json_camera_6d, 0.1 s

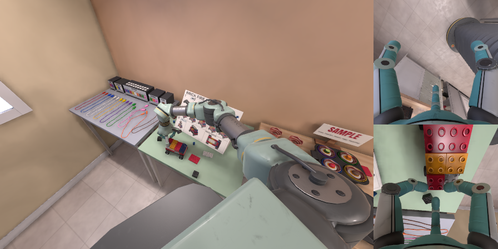R -125 98 815, 0 70 71, -78 44 -44, 32, tips 0 -26 133, 22 13 133, -18 10 132. L -476 266 152, 0 71 71, 70 -51 51, 142, tips 0 82 147, 71 -41 147, -71 -41 147. Base. Head -31 45. Camera 725, 0 -70 -71
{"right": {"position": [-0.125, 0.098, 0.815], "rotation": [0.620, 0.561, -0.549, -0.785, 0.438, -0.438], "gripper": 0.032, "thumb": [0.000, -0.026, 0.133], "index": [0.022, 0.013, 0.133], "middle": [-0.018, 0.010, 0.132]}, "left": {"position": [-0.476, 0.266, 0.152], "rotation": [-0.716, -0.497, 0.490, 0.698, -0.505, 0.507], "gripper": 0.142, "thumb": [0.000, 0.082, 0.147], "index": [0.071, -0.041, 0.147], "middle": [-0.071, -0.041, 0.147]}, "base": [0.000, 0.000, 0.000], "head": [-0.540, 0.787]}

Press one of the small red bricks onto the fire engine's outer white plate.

{"right": {"position": [-0.124, 0.098, 0.815], "rotation": [0.620, 0.561, -0.549, -0.785, 0.439, -0.438], "gripper": 0.016, "thumb": [0.000, -0.024, 0.132], "index": [0.019, 0.009, 0.131], "middle": [-0.017, 0.010, 0.131]}, "left": {"position": [-0.476, 0.265, 0.152], "rotation": [-0.716, -0.497, 0.490, 0.698, -0.506, 0.507], "gripper": 0.142, "thumb": [0.000, 0.082, 0.147], "index": [0.071, -0.041, 0.147], "middle": [-0.071, -0.041, 0.147]}, "base": [0.000, 0.000, 0.000], "head": [-0.541, 0.787]}
